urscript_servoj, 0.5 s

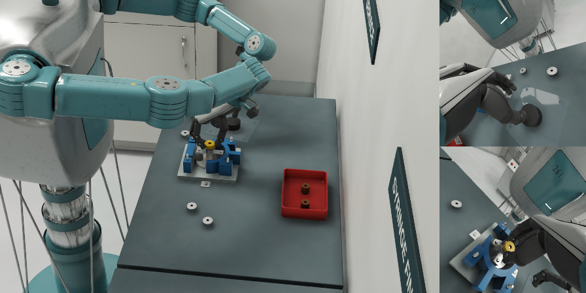R joints 88 -4 -98 53 118 -103 -127, 421 1 76, 0 1 -100, -100 -9 0, 20, tips 13 30 124, 23 64 125, 6 65 125. L joints 77 34 -82 78 113 -86 -95, 444 154 52, 0 0 -100, 71 71 0, 53, tips 15 -14 124, 23 -82 126, 6 -82 125. Torso joints 344. Base. Camera 600 -1296 1062, -9 79 -61, 99 12 0
servoj([1.5413, -0.0706, -1.7066, 0.9186, 2.0579, -1.7898, -2.2197]) # right
rq_move(202) # right
set_thumb([0.013, 0.030, 0.124]) # right
set_index([0.023, 0.064, 0.125]) # right
set_middle([0.006, 0.065, 0.125]) # right
servoj([1.3487, 0.5960, -1.4376, 1.3569, 1.9693, -1.5083, -1.6547]) # left
rq_move(114) # left
set_thumb([0.015, -0.014, 0.124]) # left
set_index([0.023, -0.082, 0.126]) # left
set_middle([0.006, -0.082, 0.125]) # left
set_torso([0.344])
set_base([0.000, 0.000, 0.0000])

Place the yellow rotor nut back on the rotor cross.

servoj([1.5276, 0.1452, -1.6671, 1.1662, 2.1341, -1.4712, -1.7132]) # right
rq_move(241) # right
set_thumb([0.016, 0.045, 0.120]) # right
set_index([0.023, 0.056, 0.122]) # right
set_middle([0.006, 0.057, 0.122]) # right
servoj([1.3498, 0.5964, -1.4371, 1.3580, 1.9696, -1.5089, -1.6536]) # left
rq_move(119) # left
set_thumb([0.015, -0.013, 0.124]) # left
set_index([0.023, -0.080, 0.125]) # left
set_middle([0.006, -0.080, 0.125]) # left
